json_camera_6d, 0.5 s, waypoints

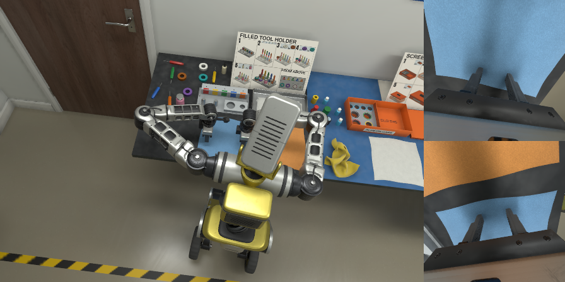R 156 -3 1590, -6 50 87, -11 86 -50, 50. L -22 -30 1593, -6 49 87, -11 86 -50, 50. Base. Camera 1387, 6 -49 -87
{"right": {"position": [0.156, -0.003, 1.590], "rotation": [0.992, 0.124, -0.004, -0.109, 0.859, -0.500], "gripper": 0.050}, "left": {"position": [-0.022, -0.030, 1.593], "rotation": [0.992, 0.123, 0.000, -0.106, 0.862, -0.496], "gripper": 0.050}, "base": [0.000, 0.000, 0.000]}

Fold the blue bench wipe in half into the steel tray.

{"right": {"position": [0.156, -0.001, 1.594], "rotation": [0.992, 0.124, -0.004, -0.109, 0.863, -0.494], "gripper": 0.050}, "left": {"position": [-0.022, -0.029, 1.595], "rotation": [0.993, 0.121, 0.000, -0.105, 0.865, -0.490], "gripper": 0.050}, "base": [0.000, 0.000, 0.000]}
